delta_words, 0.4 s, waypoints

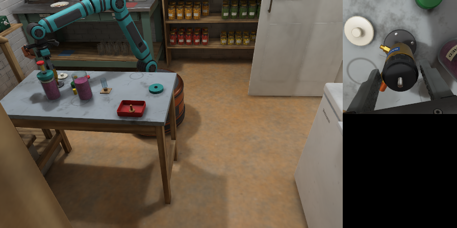R -806 730 1462, 1 100 0, 55 0 -83, 57. Base. Camera 1674, -4 62 78, 100 6 0

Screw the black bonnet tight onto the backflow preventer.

R right 1 ccw 31 close 18 B500500500
